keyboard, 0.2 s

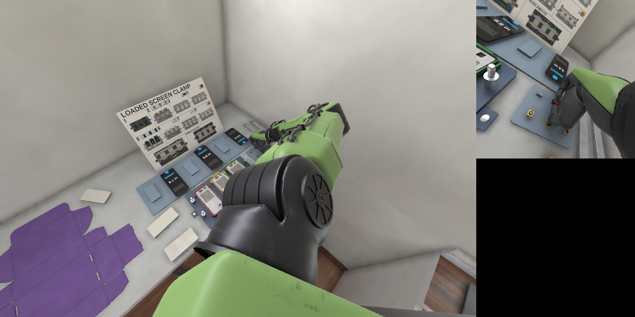R 97 715 618, -3 100 4, -67 -5 74, 9, tips 17 30 106, 18 64 108, 7 44 74, -10 40 66. Base. Head -68 53. Camera 725, 0 79 61, 100 0 0

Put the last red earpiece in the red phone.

> x6 thumb 1 5 0 index 1 -5 0
